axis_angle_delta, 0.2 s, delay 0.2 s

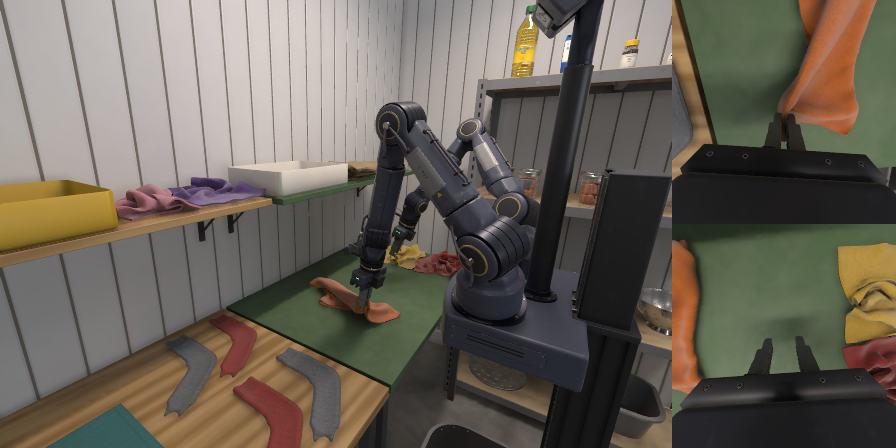R 477 -239 132, 34 1 -94, 0 -100 -1, 33. L 401 134 93, 17 -2 -99, -16 -99 -1, 7. Base. Camera -39 904 585, 56 -79 -27, -82 -58 1

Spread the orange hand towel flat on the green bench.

right position: 0.0 0.0 0.0
left position: -1.0 5.2 -1.5; rotation: -0.02 0.02 1.00 3.4
base: 0.0 0.0 0.0
